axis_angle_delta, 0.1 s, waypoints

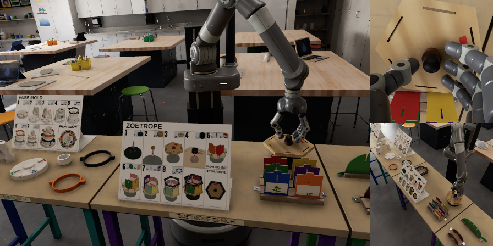R 471 335 131, 1 0 -100, 19 98 0, 37, tips 0 -31 176, 30 29 178, 0 29 178, -30 29 178. Base. Camera 1516 -49 673, -91 -5 -40, -2 100 -7

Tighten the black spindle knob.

position: 0.1 0.0 0.0; rotation: 0.00 0.00 1.00 39.2; gripper: 3.7; thumb: 0.0 -0.1 0.0; index: 0.0 0.0 0.0; middle: 0.0 0.0 0.0; ring: 0.0 0.0 -0.1
base: 0.0 0.0 0.0
